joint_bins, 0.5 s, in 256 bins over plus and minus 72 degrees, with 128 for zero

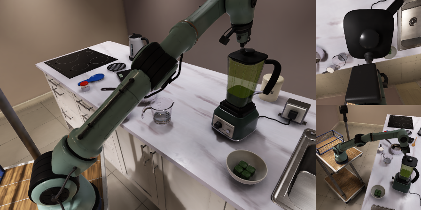R joints -5 50 53 40 -44 84 6, 985 150 422, 29 10 -95, 49 -87 6, 40. Camera 472 -465 711, 20 79 -58, 96 -29 -7

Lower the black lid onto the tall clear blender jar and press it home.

127 128 125 128 123 109 129 255
